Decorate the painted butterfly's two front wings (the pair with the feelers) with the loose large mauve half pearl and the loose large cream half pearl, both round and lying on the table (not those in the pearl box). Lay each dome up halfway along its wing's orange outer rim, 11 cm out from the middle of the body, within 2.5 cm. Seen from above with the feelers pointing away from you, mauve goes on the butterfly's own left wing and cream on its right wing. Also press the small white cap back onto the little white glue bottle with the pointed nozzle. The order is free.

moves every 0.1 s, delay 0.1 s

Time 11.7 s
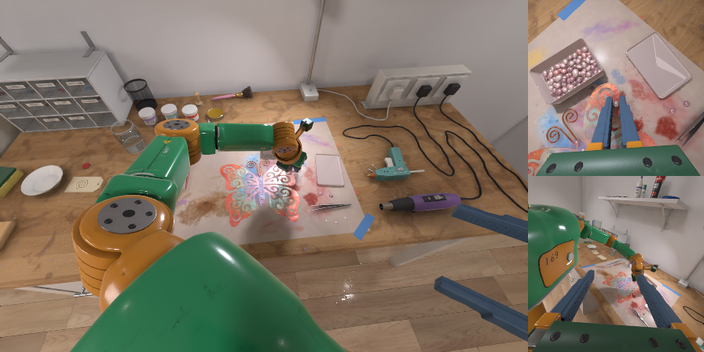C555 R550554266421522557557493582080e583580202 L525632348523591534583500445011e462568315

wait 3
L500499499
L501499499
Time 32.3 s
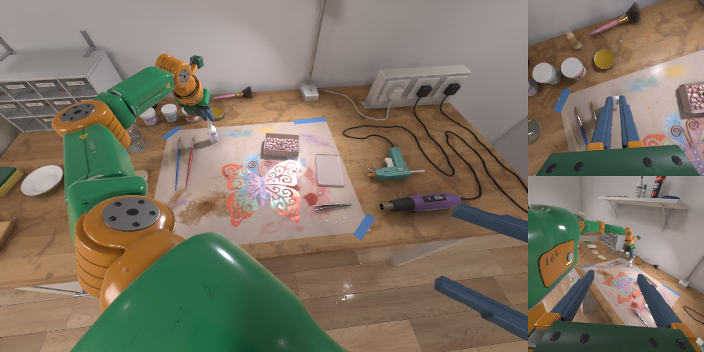C555 R550554266421522557557493582080e583580202 L457612383506590543599500488011e436555308

L500503498
L500502499
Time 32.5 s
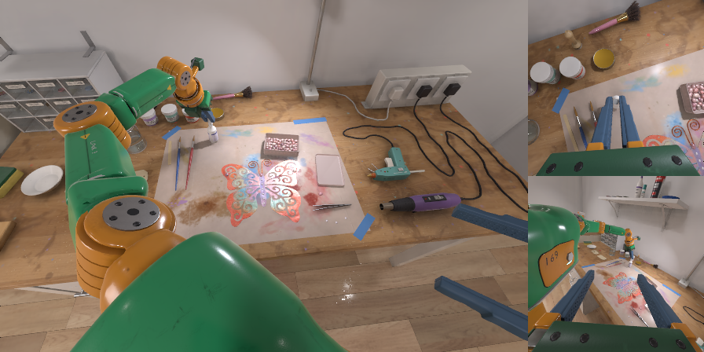C555 R550554266421522557557493582080e583580202 L457613383506590543599500488011e436555308

L500502499
L500503499
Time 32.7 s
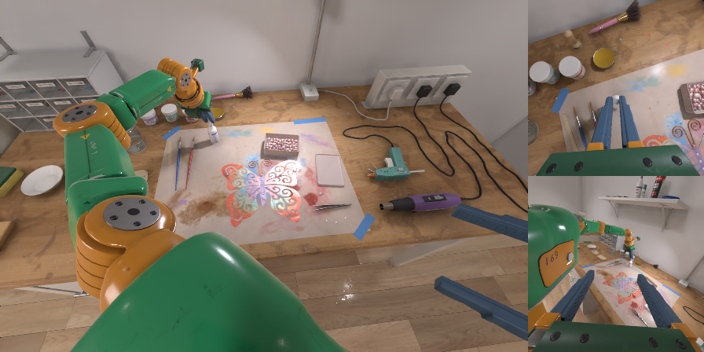C555 R550554266421522557557492582080e583580202 L457613383506590543599500488011e436555309

L500504499
hold
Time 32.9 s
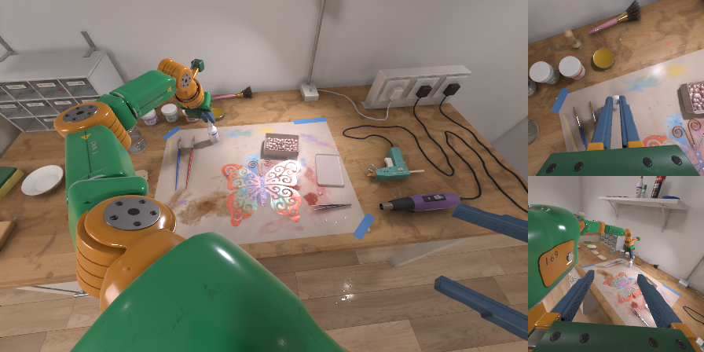C555 R550554266421522557557492582080e583580203 L457614383506590544599500488011e436555309

L500505499
L500506499
